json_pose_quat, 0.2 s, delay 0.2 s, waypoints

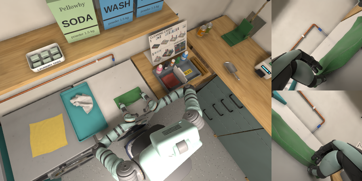R 439 -181 25, 42 -4 -91, 90 -9 42, 14, tips 13 25 104, 19 52 106, 3 51 105. L 459 14 24, 42 -4 -91, -90 9 -43, 15, tips 13 -24 105, 18 -51 106, 3 -53 106. Base. Camera 130 175 1234, 29 -26 -92, -59 -81 4
{"right": {"position": [0.439, -0.181, 0.025], "rotation": [0.161, 0.725, 0.654, 0.146], "gripper": 0.014, "thumb": [0.013, 0.025, 0.104], "index": [0.019, 0.052, 0.106], "middle": [0.003, 0.051, 0.105]}, "left": {"position": [0.459, 0.014, 0.024], "rotation": [0.146, -0.653, 0.725, -0.162], "gripper": 0.015, "thumb": [0.013, -0.024, 0.105], "index": [0.018, -0.051, 0.106], "middle": [0.003, -0.053, 0.106]}, "base": [0.000, 0.000, 0.000]}

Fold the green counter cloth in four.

{"right": {"position": [0.439, -0.181, 0.024], "rotation": [0.157, 0.725, 0.655, 0.142], "gripper": 0.030, "thumb": [0.013, 0.018, 0.105], "index": [0.018, 0.060, 0.105], "middle": [0.003, 0.061, 0.105]}, "left": {"position": [0.459, 0.013, 0.024], "rotation": [0.144, -0.654, 0.727, -0.156], "gripper": 0.030, "thumb": [0.012, -0.018, 0.105], "index": [0.017, -0.061, 0.105], "middle": [0.003, -0.060, 0.106]}}
